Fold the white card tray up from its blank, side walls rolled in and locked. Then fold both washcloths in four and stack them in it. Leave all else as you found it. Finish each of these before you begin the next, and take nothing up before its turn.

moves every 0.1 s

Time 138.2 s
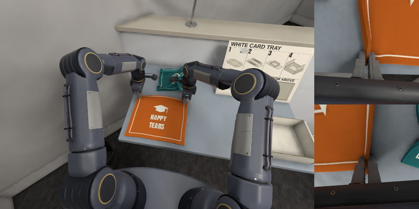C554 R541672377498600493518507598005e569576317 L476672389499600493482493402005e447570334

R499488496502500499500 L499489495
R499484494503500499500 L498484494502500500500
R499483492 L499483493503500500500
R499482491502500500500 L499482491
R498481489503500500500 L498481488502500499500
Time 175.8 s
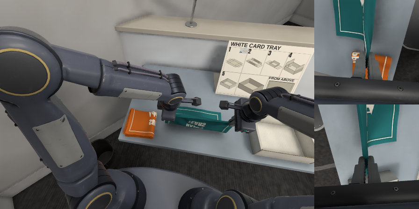C554 R577635321504597524518476595004e584534243 L514635332505597524483525405004e452534292

R496517476 L495516476497500501500
R496515478498500500500 L496515478497500501500
R496515479497499500500 L496515479
R497513481 L496514481498500500500
R496513480498500501500 L495514481
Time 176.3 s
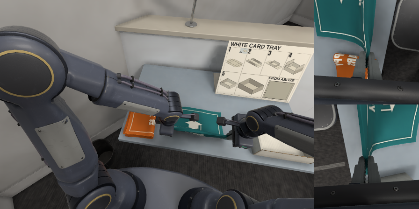C554 R575643310504598521517479596004e583534241 L512644321504598520483521404004e454533292

R496512481 L496513481498501500500
R497512482498500500500 L496512482498501500500
R497511483498500500500 L496511483498500501500
R497510485498500500500 L497510485498500501500
R498505491 L498506490498500500500
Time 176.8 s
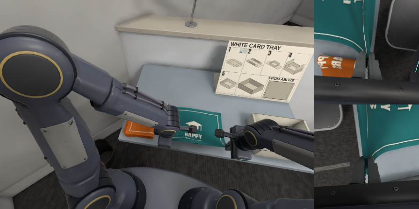C554 R574650301503598518518482597004e583533240 L510650313503598517482518403004e457533292

R499502496499500500500
hold
hold
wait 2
R500499500 L499499500
R500498503498500500500 L499498503499500501500
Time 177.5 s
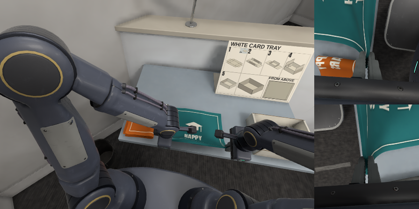C554 R574650301503598517518482597004e583533240 L510650313503599517482517403004e457534292

R501497507497500500500 L500497507497500501500
R502497511497500501500 L501498511497500500500
R502497513497500501500 L500498514497500500500
R502498515497500500500 L501498516497500501500
R502498517496500500500 L501498517497500501500
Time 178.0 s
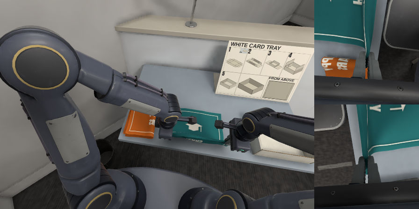C554 R575649308502599512518488598004e586534247 L511649320502599511482511402004e457535296

R503498520495500501500 L502498519496500501500
R504498521495500501500 L502498521495500501500
R505499524495500501500 L503499524494500501500
R505499525495500500500 L504500526494500501500
R505501526494500500500 L504502527494500501500
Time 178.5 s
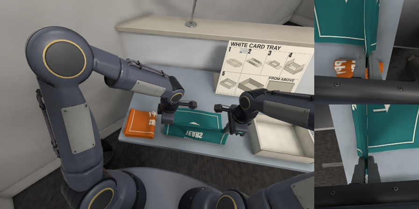C554 R577648321500600502518498598004e590538260 L513649333501600501482501402004e458540305

R504504527494500501500 L503504527494500501500
R504507526494500501500e510517533 L503507526495500501500
R505509526494499500500 L504509525495499502500
R505512525495499501500 L504512524495499502500
R504514523495500501500 L503515523494500501500
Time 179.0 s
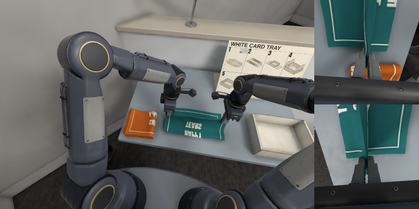C554 R580654336498600491517509598004e594547278 L516654347498600491483490402004e462549317

R504516521494500501500 L502517521494500501500
R503517519494500500500 L502517519495500501500
R503518517495500500500 L502517517495500501500
R502516514496500500500 L501517514495499501500
R502515511496500501500 L501516510496499501500
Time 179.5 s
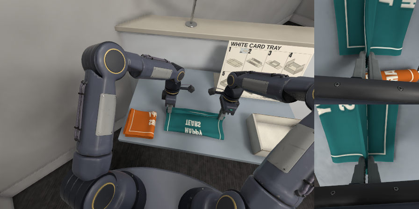C554 R582663345496598481517519597004e595558293 L518663356497598480483480403004e467561327

R501513509496499501500 L501514509496500501500
R501511506496499500500 L500511507497500501500
R501509505497500500500 L500509505498500500500
R501507503498500500500 L499507503498500500500
R501506502498500500500 L499506502498500500500
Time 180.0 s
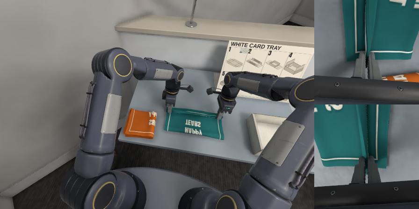C554 R582669349495597476516525596004e595566299 L518669360496597475483475405004e469568332

hold
L499501499499500501500
hold
R500499499 L499499499
R500499500500500500511 L499499500500500500511
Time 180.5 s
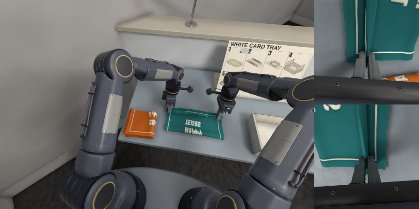C554 R582669349495597475516525595004e595567300 L518670360496597474484474405004e470570333

R500497502 L499497502
R500495504500500500526 L500495504500500500526
R501494506 L500494506501500500500
R501494508501500499540 L501494508502500500532
R501493510502500499500 L502493510502500500500
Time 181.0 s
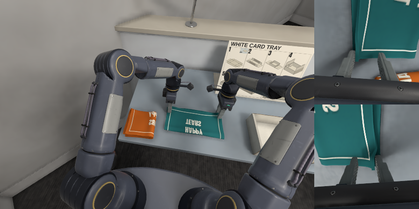C554 R583667353496597476516524596039e594567301 L519667363496597476484476404045e470570333

R501492510503500500523 L502492511502500499513
R501491510504500500500 L502491510503500499500
R501489509504500499500 L501490509505500499500
R500488506504500499500 L501488506505500499500
R500486503505500499500 L500486502505500499500
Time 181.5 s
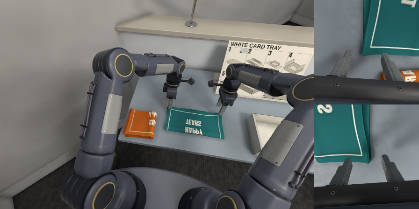C554 R584662357497598483517518597055e594565300 L520662368497598483483483403055e470568332

R499483498506500499500 L499483498506500499500
R498481496506499499500 L499482495506499499500
R499485497504493500500 L501486489505493500500
R500490500503487502497 L503491485504487500500
R500494501501485502500 L504493483503485500500
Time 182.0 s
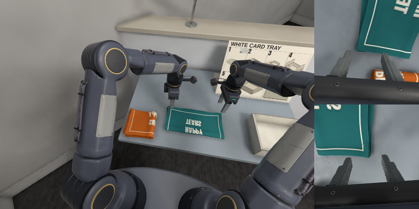C554 R584655357498600491504510599055e594559294 L521655364499600492496492400055e468559325

R500494501501485502500 L504493483503484500497
R499494500501484502500 L504494483503484500500
R500495499501484502500 L504495483503485500500
R499496500501484502500 L505495483503484500500
R499496500501485502500 L505496484503484500496
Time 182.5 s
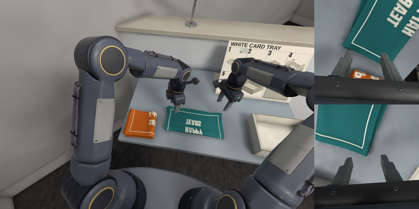C554 R584652358497600491474508596052e596559293 L523653355501600498526498403051e470551318

R499497500501485502500 L505497484503484500500
R499497499502484502497 L505497484503484500500
R499498499501484502500 L505497484503485500500
R499498499501484502500 L506498484502485500500
R500499499501485502500 L506500485502484500500
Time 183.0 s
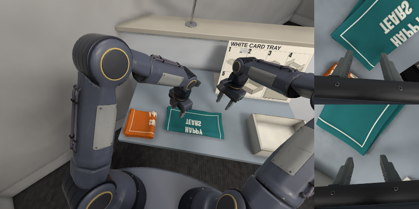C554 R584652358495600492447504584049e599560292 L527652347501600503553502415051e474546310

R499499499501485503500 L506500485502484500497
R499500499502485503500 L506500484502484500500
R499501498502484502500 L506500484501484500497
R498501497501484502500 L506500485501485500500
R498502498501484502500 L507501485502485500500
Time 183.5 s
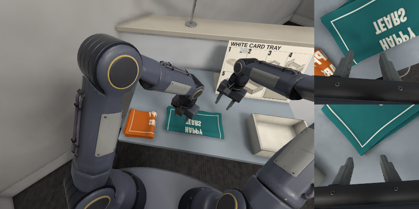C554 R584652357493599492424499565049e601562291 L530652339499600506576505435048e479543304

R499502498502485502500 L507502485502484500500
R499502497502485502500 L507502484501484500500
R498503496502485502500 L507502485501484500500e515499486
R498504496501484502497 L507503486502484500500
R498504496501484502497 L508503485502485500500
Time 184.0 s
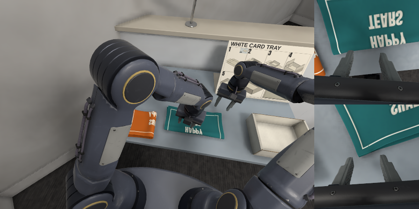C554 R583654356491599493409495540049e604564290 L535654331497600509592507461048e487542296

R498504496502485502500 L508503485501485499500
R498505496502485502497 L508504486501484499500
R498505496501486502500 L508505487502485500500
R499504497501491501500 L505503492501491500500
R499501498
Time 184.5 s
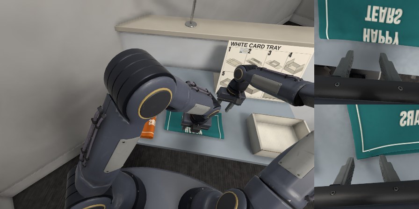C554 R583657354489599493402491519046e606566289 L538656325495599510598507483048e493543290

L498499499500500500500
hold
hold
hold
L499500500
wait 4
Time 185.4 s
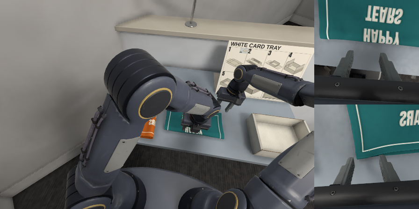C554 R583657354489599493402491519046e606565289 L538656325495599510598507482048e493543290

R497499500 B500499500
R495499500 B500497500
R494499500 B501495500
R493499499 B501493500
R491500500 B501492500
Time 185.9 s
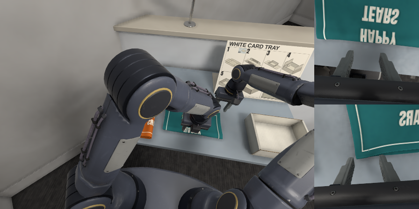C554 R580657354490599493402491519046e605565290 L539656325495599510598507482048e493543290

R490499500 B500491500
R488499500 B501489500
R487499500 B501488500
R486500501 L499499500 B501487500
R485499500 B501486500
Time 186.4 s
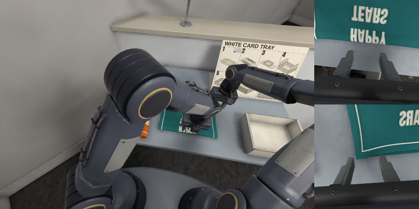C554 R574657355490599493402491519046e603565292 L538656325495599510598507482048e493543290

R484499500 B501485500
R484499501 B502484500
R484499501 B502484500
R483499501 B501484500
R482499501 B501484500
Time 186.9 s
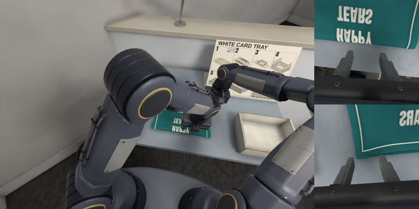C554 R565657356490599493402491519046e599565295 L538656325495599510598507482048e493543290

R482499500 B501483500
R483499501 B502483500
R483499501 B502484500
R484499501 B501485500
R485499501 B501486500
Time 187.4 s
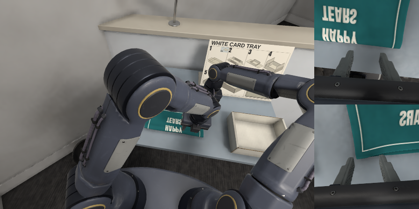C554 R557657357490599493402491519046e596565298 L538656325495599510598507482048e493543290

R485499500 B501486500
R487500501 B501487500
R487499500 B501488500
R489499500 B501490500
R490499500 B501491500
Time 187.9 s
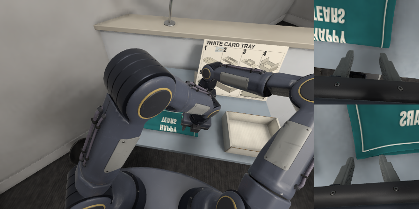C554 R551657358489599493402491519046e593565301 L538656325495599510598507482048e493543290

R491499500 B501492500
R493499500 B500494500
R496499500 B500496500
R496499499 B500497500
hold
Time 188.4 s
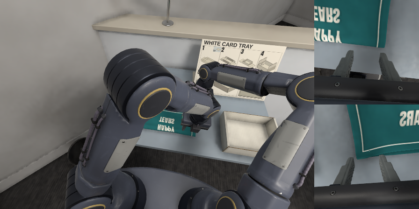C554 R548657358489599493402491519046e592565302 L538656325495599510598507482048e493543290

hold
hold
R499509497500500501500 L505511503500500501500
R500519496 L511522507501500502500
R501523496500500502500 L512525509501500503500
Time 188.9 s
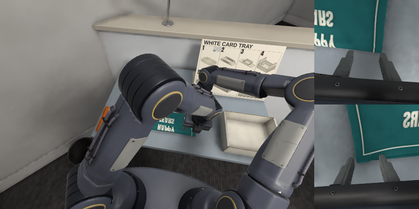C554 R548662357488599493402490519046e593567302 L542662327492599510598509482048e498546291

R500520496501500502500 L510521507501499503500
R499515497501500502500 L506517504500499503500
R499512497500500502500 L504513502500500502500
R499509498 L501510501501500501500
R499507499 L500507500
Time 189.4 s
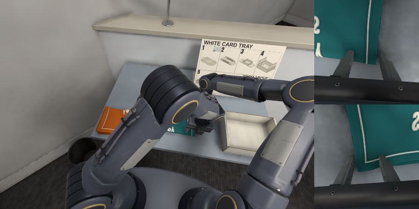C554 R548670356485599494403486519046e595571304 L544670329488599511598514484048e507554294

R499505499 L499505500
R499504499501500500496 L499503500500500500494
R498501500 L498501500
R497500500500500501490 L497500499500500501488
R496500500500500502500 L495500500
